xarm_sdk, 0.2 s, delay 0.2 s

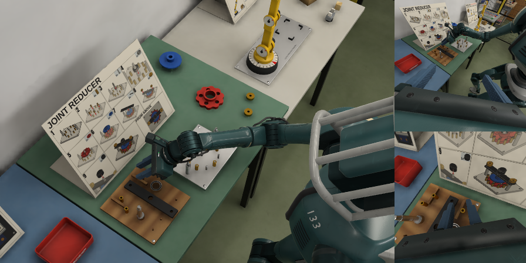R 596 -145 60, 67 18 -72, 27 -96 1, 28. L 368 266 321, 13 -85 -51, -99 -13 -3, 110. Base. Camera 303 569 1363, 10 -57 -82, -97 -24 4
right.set_servo_cartesian([595.8, -145.4, 59.9, 179.4, -44.1, 16.2])
right.set_gripper_position(220)
left.set_servo_cartesian([367.8, 265.8, 320.9, -176.1, -59.0, -85.8])
left.set_gripper_position(850)
base.move(0.0, 0.0, 0.0)

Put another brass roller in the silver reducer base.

right.set_servo_cartesian([595.2, -147.0, 34.3, 179.5, -44.2, 16.2])
right.set_gripper_position(189)
left.set_servo_cartesian([367.9, 265.7, 321.0, -176.1, -59.0, -85.8])
base.move(-0.1, 0.1, 0.0)
